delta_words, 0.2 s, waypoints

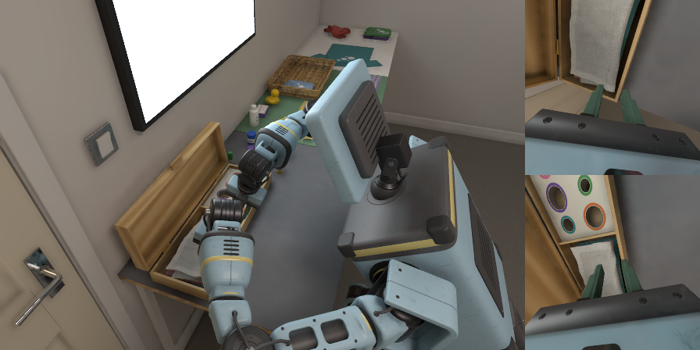R -87 782 755, -27 96 9, 89 29 -34, 32. L -154 782 579, -28 95 11, 90 30 -32, 32. Base. Camera 899, -1 64 77, 100 2 0

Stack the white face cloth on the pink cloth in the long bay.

R down 1 tipaway 0 L left 1 tipaway 0 B500501500
